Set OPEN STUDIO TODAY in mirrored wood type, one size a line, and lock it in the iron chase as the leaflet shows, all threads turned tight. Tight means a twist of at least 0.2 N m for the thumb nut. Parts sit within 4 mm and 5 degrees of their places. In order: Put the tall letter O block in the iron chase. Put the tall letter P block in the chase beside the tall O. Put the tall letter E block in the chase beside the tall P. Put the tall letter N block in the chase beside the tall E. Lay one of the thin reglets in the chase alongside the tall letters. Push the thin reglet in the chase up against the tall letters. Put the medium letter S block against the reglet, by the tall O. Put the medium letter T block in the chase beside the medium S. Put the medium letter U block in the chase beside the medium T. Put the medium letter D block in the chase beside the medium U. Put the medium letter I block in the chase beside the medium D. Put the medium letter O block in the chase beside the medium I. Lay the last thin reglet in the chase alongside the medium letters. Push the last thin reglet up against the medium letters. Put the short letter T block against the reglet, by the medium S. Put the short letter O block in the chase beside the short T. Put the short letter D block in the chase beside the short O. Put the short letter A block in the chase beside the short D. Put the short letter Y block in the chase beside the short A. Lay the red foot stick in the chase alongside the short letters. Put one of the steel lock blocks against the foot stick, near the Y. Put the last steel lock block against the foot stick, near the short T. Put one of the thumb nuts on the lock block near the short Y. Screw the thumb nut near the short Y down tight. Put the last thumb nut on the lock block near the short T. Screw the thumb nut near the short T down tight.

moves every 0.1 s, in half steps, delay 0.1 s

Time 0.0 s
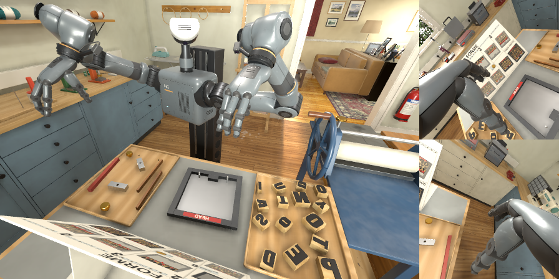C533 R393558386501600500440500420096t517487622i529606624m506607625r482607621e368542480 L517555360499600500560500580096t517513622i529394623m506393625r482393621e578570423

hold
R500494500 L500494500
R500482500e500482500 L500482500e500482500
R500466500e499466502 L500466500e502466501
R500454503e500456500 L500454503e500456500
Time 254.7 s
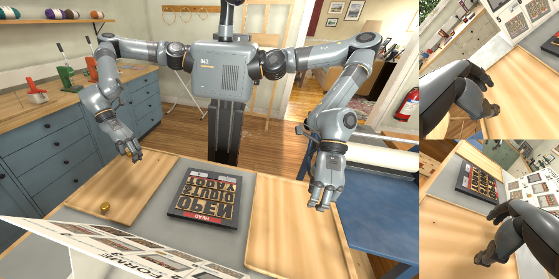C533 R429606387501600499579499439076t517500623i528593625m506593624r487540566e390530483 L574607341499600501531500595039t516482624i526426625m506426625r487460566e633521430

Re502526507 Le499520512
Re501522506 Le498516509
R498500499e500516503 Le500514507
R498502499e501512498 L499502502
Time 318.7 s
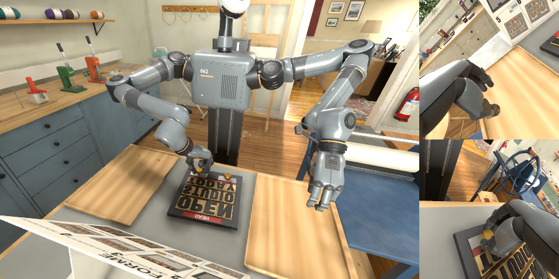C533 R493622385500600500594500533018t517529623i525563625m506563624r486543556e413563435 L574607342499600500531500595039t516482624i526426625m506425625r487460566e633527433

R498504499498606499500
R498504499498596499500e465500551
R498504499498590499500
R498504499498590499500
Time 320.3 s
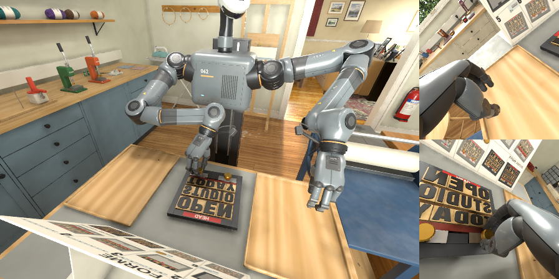C533 R493622384501600499433500426018t517528623i525563625m506563624r486543556e425588437 L574607341499600501531500595039t516482624i526426625m506425625r487460566e633527433

Ri499490496m500496499
Rt502513497i499490497
R498500499508498493500t501506499i500495499m500498500e490484497
R497498498520498483500t499500500i500500501m500500499e476466495
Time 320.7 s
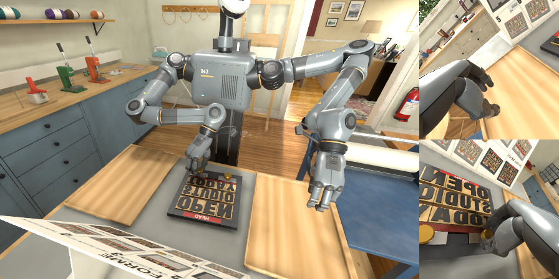C533 R493623384501600500432501427018t517528623i525563624m506563624r486543556e426587436 L574607341499600501531500595039t516482624i526426625m506425625r487460566e633527433

R497498498522472484500t500499500i500501500m500501500e456444500
R501498498513428492500t500499500i500501500m500502500
R503498500505400496500t500499499i500502499m500503500
R503498502501392498500t500498500i500503500m500503500
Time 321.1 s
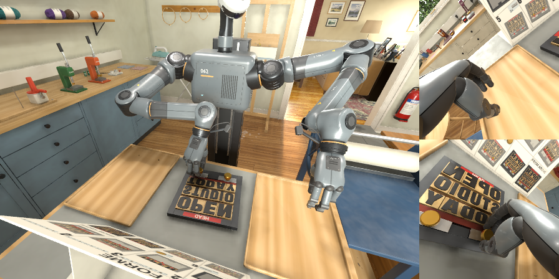C533 R493622384506599514461515409023t517525624i525565625m506565624r486543556e417578437 L574607341499600501531500595039t516482624i526426625m506425625r487460566e633527433

R503498502498390499500t500494500i501508500m500507500r500498504
R502498501498392499500t500495500i501506500r500497506
R502498501500392497500t500498500r500498508
R502498501500390497500
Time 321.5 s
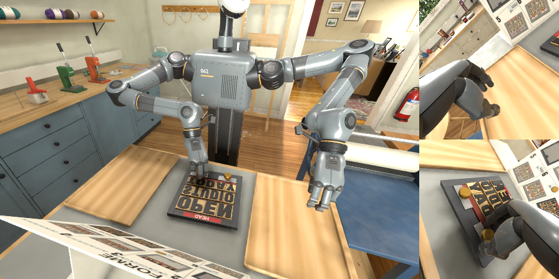C533 R493622385495599515529516405034t517521623i526572625m506571624r487541560e407570444 L574607341499600501531500595039t516482624i526426625m506425625r487460566e633527433

R500496500500390497500r500500504
R500498500500390500500
R500498500500390500500
R500498500501390498500r500500501
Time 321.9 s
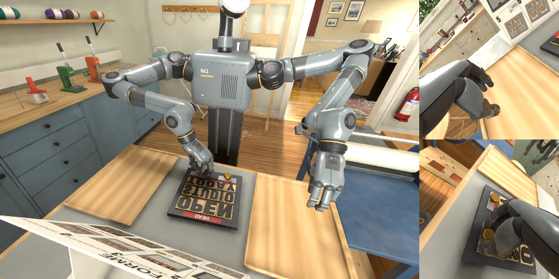C533 R493622385485599506592516464035t517521623i526572625m506572624r487540566e405561443 L574607341499600501531500595039t516482624i526426625m506425625r487460566e633527433

R499498502501392498500
R499498502500392500500
R500498503500390500500
R502498501500390500500
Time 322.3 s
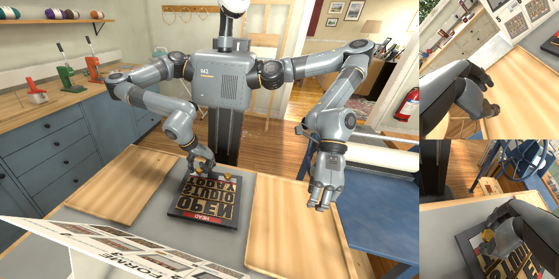C533 R493622385486599493590515541035t517521623i526572625m506572624r487540567e412561435 L574607341499600501531500595039t516482624i526426625m506426625r487460566e633527433

R499502502502390501500
R497502500502390501500e559482454
R497502500502418501500
R498498499500462503500
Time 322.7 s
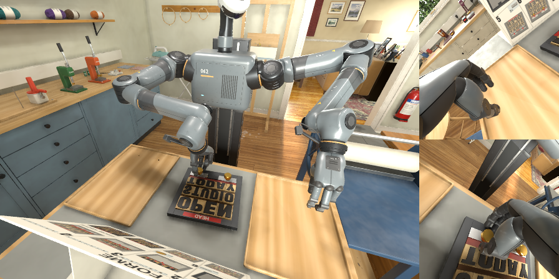C533 R493622385495599486541515590035t517521623i526572625m506572624r487540567e424560426 L574607341499600501531500595039t516482624i526426625m506426625r487460566e633527433

hold
hold
R500500500500500500500
Rt500505500i500495500m500496500
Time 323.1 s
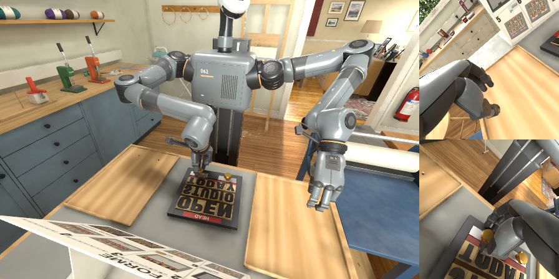C533 R493622385496599485526515595035t517521623i526572625m506572624r487540567e426559424 L574607341499600501531500595039t516482624i526426625m506426625r487460566e633527433

hold
Ri500495500m500496500
Rt500504500i500495500m500496500
Rm500496500
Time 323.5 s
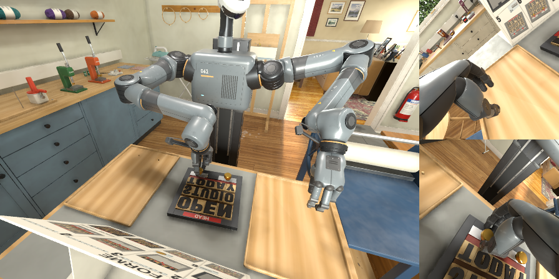C533 R493622385496599485526515595026t517526623i525568625m506569624r487540567e426559424 L574607341499600501531500595039t516482624i526426625m506426625r487460566e633527433

Rt500499500m500496501
Rt500503499m500501500
Rt501508498i500497499m500499499r500500497
Rt501513497i500495498m500497498
Rr500500497
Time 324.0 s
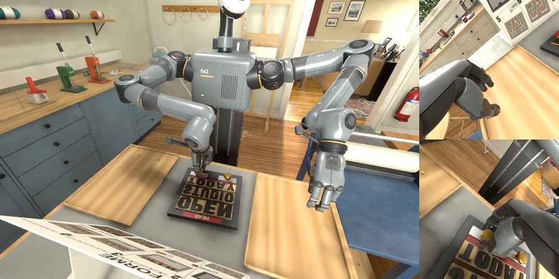C533 R493622385496599485526515595022t517527623i525565625m506566624r487540566e426559424 L574607341499600501531500595039t516482624i526426625m506426625r487460566e633527433

R502500501500530500500t501512497i499493498m500495498r500500497
R502500501498578499500r500500497e462500524
R502500501498610499500r500500497
R503500500500618500500t501513497r500500497
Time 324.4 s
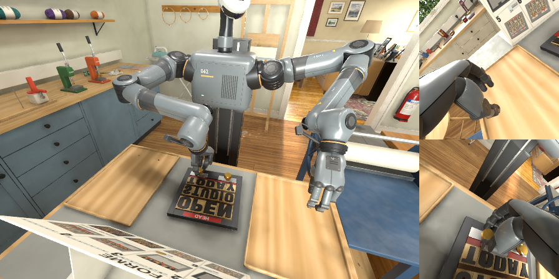C533 R493622385492599487550515585020t517528623i525564624m506565623r487540562e422559427 L574607341499600501531500595039t516482624i526426625m506425625r487460566e633527433

R501500498500620500500e440492551
R502500497498620499500t502513497r500501498
R502500497498616499500r500501498
R500500497498608499500
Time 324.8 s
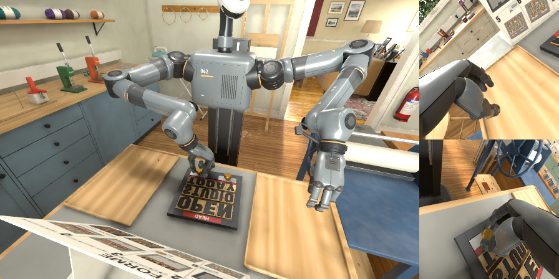C533 R493622385485599498598516515019t516529623i525564624m506565623r487540559e410558437 L574607341499600501531500595039t516482624i526426625m506426625r487460566e633527433

R500500497500604500500e474514535
R500502497500604500500r500501499
R500502497498606499500
R500500497498612499500
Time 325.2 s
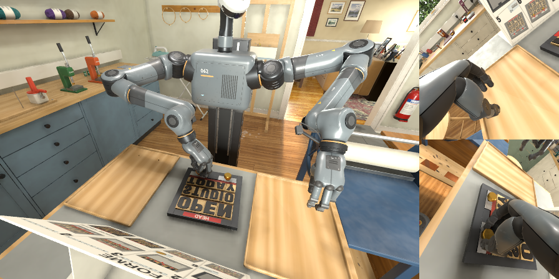C533 R493622385488599510579516441019t516529623i525564624m506565623r487541557e405560444 L574607341499600501531500595039t516482624i526426625m506426625r487460566e633527433

R498500496500616500500
R498502496499620502500
R497500498500620503500e548542461
R497500498500620503500
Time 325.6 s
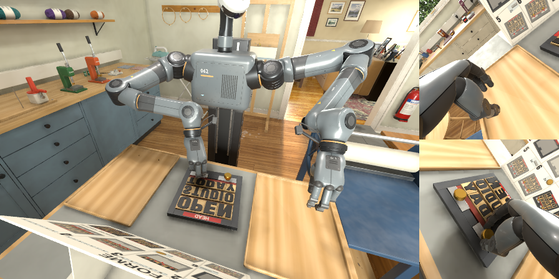C533 R493622385500599515508515401019t516529623i525564624m506565623r487542557e408570443 L574607341499600501531500595039t516482624i526426625m506426625r487460566e633527433

R496500499500612503500e560530455
R497500500500570503500
R498500499500526503500
hold
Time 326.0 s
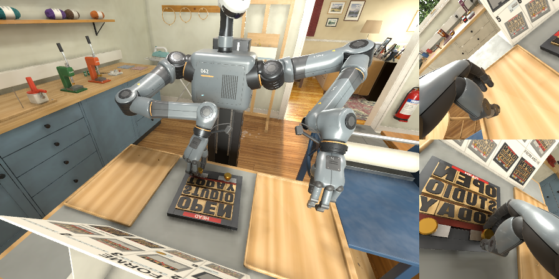C533 R493622384510599511440515422019t516529623i525564624m506565623r487542557e419577435 L575607341499600501531500595039t516482624i526426625m506425625r487460566e633527433

hold
Rt501507498i500497499m500498499
R498498499499492502500t499500500i500499500m500500501
R500498500499452502500t500499500i500501500m500501500e469470512
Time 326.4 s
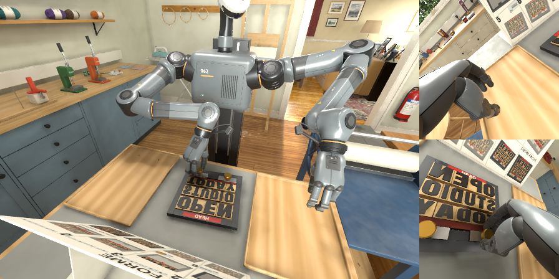C533 R493622384510599511438515423020t516528623i525564624m506565623r487542557e420577435 L574607341499600501531500595039t516482624i526426625m506425625r487460566e633527433

R502498501500406500500t500499500i500502500m500502500
R500500503501384498500t500499500i500503500m500503500
R500500503501380498500t500498500i500503500m500503500
R500500503500378500500t500494500i501506500m500505500r500499504e457452535
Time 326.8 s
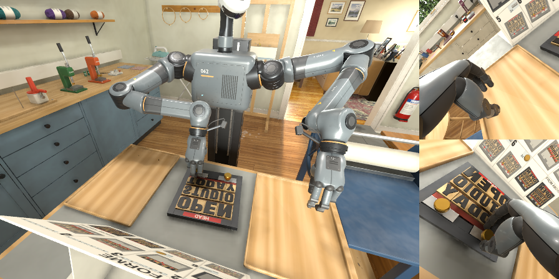C533 R493622384502599514489514402024t516526624i525566624m506567624r487542557e411570440 L574607341499600501531500595039t516482624i526426625m506426625r487460566e633527433

R503498502500380500500t501495500r500498506
R502498501500388497500m500503501r500499507e482442507
R502498501501396496500r500500506
R499498502501398498500r500500504
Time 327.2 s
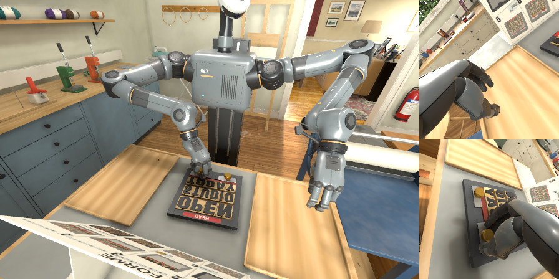C533 R493622385490599510568515428034t517521624i526572624m506572624r487540562e404559444 L574607341499600501531500595039t516482624i526426625m506426625r487460566e633527433

R500498503501400498500
R500498503501398498500
R500500503501390498500
R500500503503382500500
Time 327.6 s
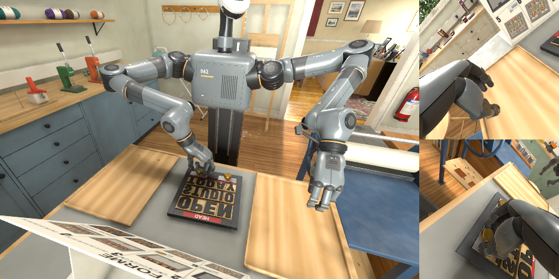C533 R492622385485599500599514493035t517520624i526572624m506572625r487540566e408554439 L574607341499600501531500595039t516482624i526426625m506426625r487460566e633527433

R500498503503380500500e561508443
R500498503503380500500
R500500503502380501500
R500502503502394501500
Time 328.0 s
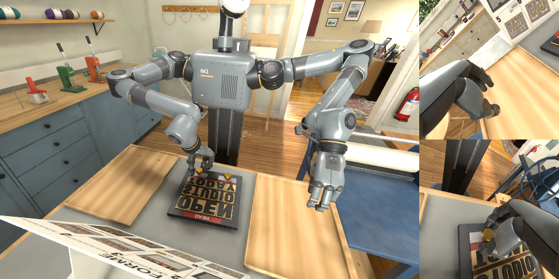C533 R492622385491599489568515572035t517520624i526572624m506572625r487540566e419556429 L574607341499600501531500595039t516482624i526426625m506426625r487460566e633527433

R502500501502438501500
hold
R499500502500496500500
hold
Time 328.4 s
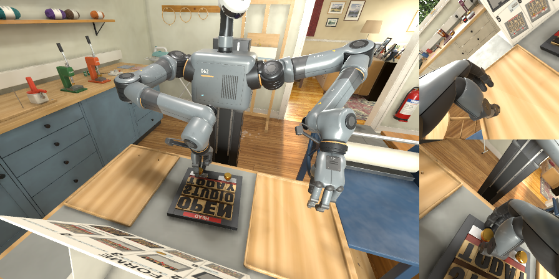C533 R493622385496599486526514595035t517520624i526572624m506572625r487540566e426557424 L575607341499600501531500595039t516482624i526426625m506426625r487460566e633527433

hold
Rt500504500i500497500m500496500
Rt500505500i500496500m500495500
Rt500505500i500496500m500495500
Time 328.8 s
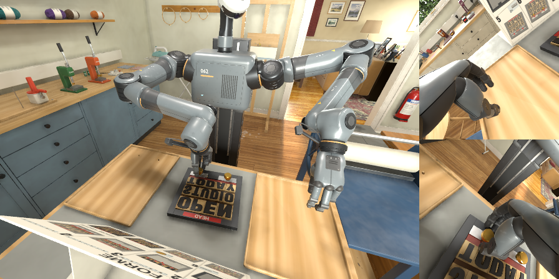C533 R493622385497599486526515596034t517521624i526572624m506572625r487540566e426557424 L574607341499600501531500595039t516482624i526426625m506426625r487460566e633527433

Rt500505500i500496500m500495500
Rt500504500i500496500m500496500
Rt500504500i500496500
Rt500504499i500499500m500498499
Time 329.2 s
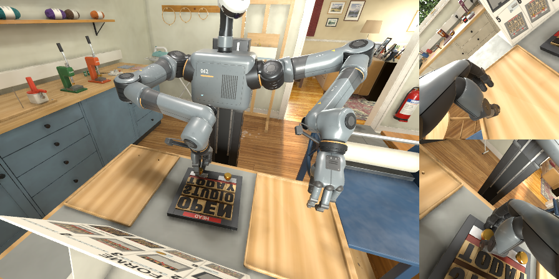C533 R493622385497599486526515596023t517527624i525566624m506566625r487540566e426557424 L574607341499600501531500595039t516482624i526426625m506426625r487460566e633527433

Rt501509497i500498499m500496498r500500498
R500500500500516500500t501513496i500496498m500494497r500500497e492494504
R502500501500560500500i500495498
R503498500500600500500t501513497i500494499m500493498r500500497e452496532
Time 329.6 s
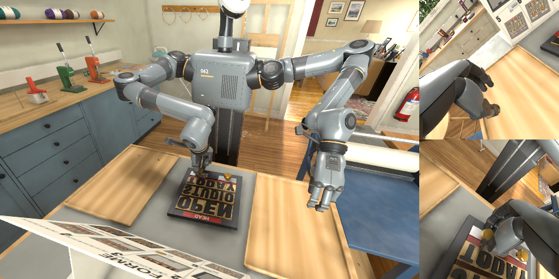C533 R493622385496599486530514594020t517529623i525566624m506564624r487540564e426557424 L574607341499600501531500595039t516482624i526426625m506425625r487460566e633527433

R503498500498616499500r500500497
R503498500498618499500
R501500498500620500500r500500497e443484550
R501500498500618500500
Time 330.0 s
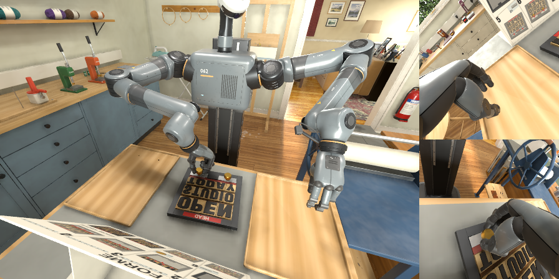C533 R493622385486599495593514534019t517529623i525565624m506564624r487540561e414556432 L574607341499600501531500595039t516482624i526426625m506426625r487460566e633527433

R501500498498610499500
R500500497498604499500t501512497m500494498r500501498
R500500497498598499500e477518531
R500500497500598500500t501511497m500495498
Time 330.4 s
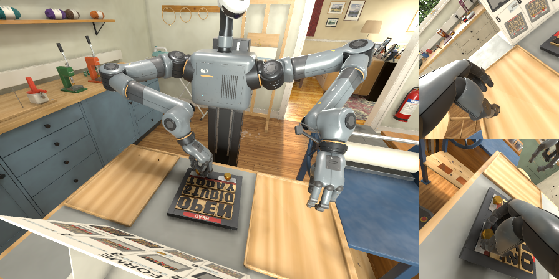C533 R493622385487599506589514457019t517529623i525565624m506564624r487541558e406553441 L574607341499600501531500595039t516482624i526426625m506426625r487460566e633527433

R500500497500604500500i500495499r500501499
R500500497499612502500t501510497
R497500498499618502500r500501499
R497500498499620502500
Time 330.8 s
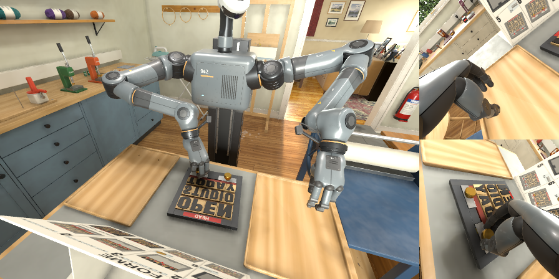C533 R493622385496599514532514406020t517529623i525565625m506564624r487542557e405561443 L574607341499600501531500595039t516482624i526426625m506426625r487460566e633527433

R497500498499620502500e552542456
R497500498499620502500t501512497m500494498
R497498500499598502500
R497498500500552503500
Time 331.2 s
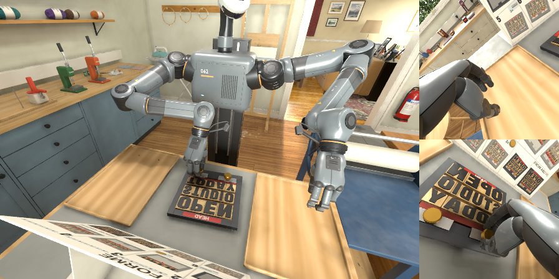C533 R493623384509599511449514415019t516528623i525565624m506564624r486542556e415572436 L574607341499600501531500595039t516482624i526426625m506426625r487460566e633527433

hold
hold
Rt502510498i500496499m500496499
R500496500500492500500t501504499i500499499m500498499
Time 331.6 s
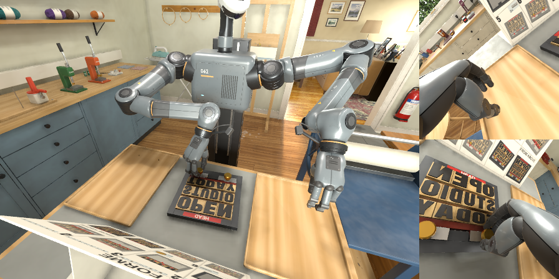C533 R493623384509599510438513423020t516528623i525565625m506564624r486542556e419575434 L574607341499600501531500595039t516482624i526426625m506426625r487460566e633527433

R500496500500450500500t500499500i500501500m500501500e469470515
R502498501500406500500i500501500m500501500
R502498501500384500500t499499500i500502500m500502500
R502500501500380500500t499498500i500503500m500502500e446452543
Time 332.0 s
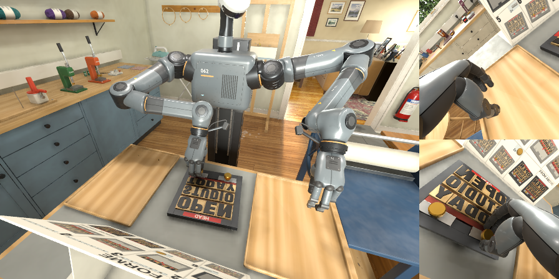C533 R493622384503599513478513403023t517526624i525566624m506565625r486542556e413570437 L574607341499600501531500595039t516482624i526426625m506426625r487460566e633527433

R503500502501378498500t500495500i500505500m500506500r500500501
R502500504501380498500t500495500i500505500m500506500r500499505
R502498501500390497500r500497506e484440508
R500498500500400497500r500498507
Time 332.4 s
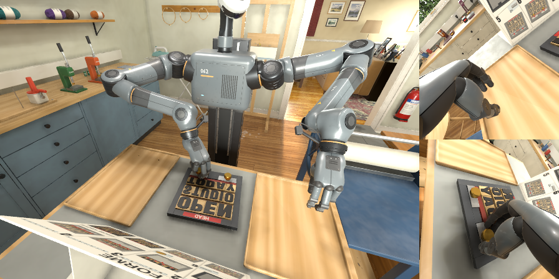C533 R493622385491599510561514422033t516522624i526571624m506571625r487542559e404560444 L574607341499600501531500595039t516482624i526426625m506425625r487460566e633527433

R499498502501404498500m500501500r500499505
R500500503501404498500r500500504
R502500501501402498500
R500500503503396500500
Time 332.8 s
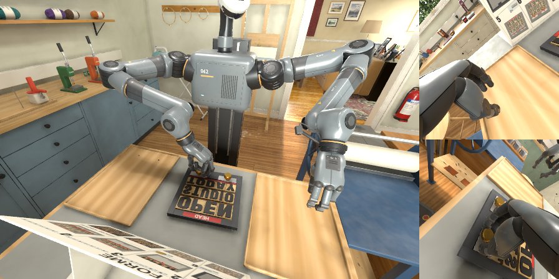C533 R493622385487599501597513481035t516521624i526572624m506573625r487540566e406551441 L574607341499600501531500595039t516482624i526426625m506426625r487460566e633527433

R500498503503390500500
R500498503503384500500
R500498503503380500500e565514446
R502500501502378501500
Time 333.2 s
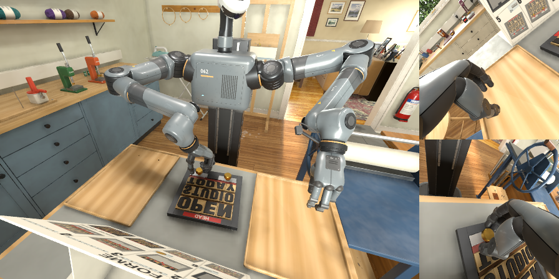C533 R492622385490599491580513558035t516521624i526572624m506573625r487540566e415554432 L574607341499600501531500595039t516482624i526426625m506426625r487460566e633527433

R502502501502386501500
R500502503502424501500e543498472
R499500502502470501500
hold
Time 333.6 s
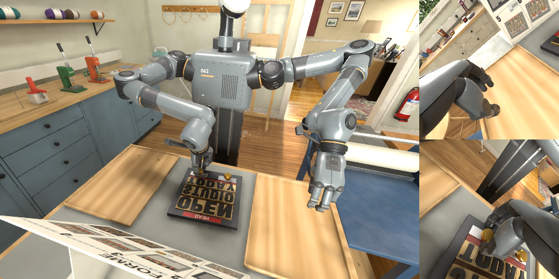C533 R493622385497599487527514595035t516521624i526572624m506573625r487540566e426555424 L575607341499600501531500595039t516482624i526426625m506425625r487460566e633527433

hold
Rt501503500i500499500m500497500
Rt501506500i500496500m500495500
Rm500495500
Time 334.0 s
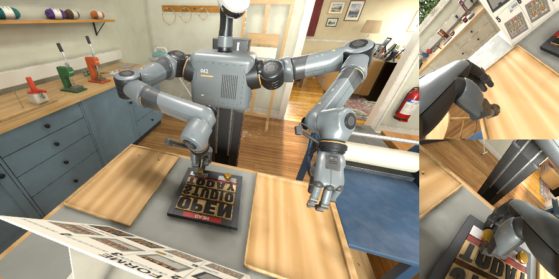C533 R493622385497599487526513596033t517522624i526572624m506571625r487540566e427555423 L574607341499600501531500595039t516482624i526426625m506426625r487460566e633527433

Rt500505500i500496500m500495500
Rt500504500i500496500m500495500
Rt500504500i500496500
Rt500501499i500501500m500499499
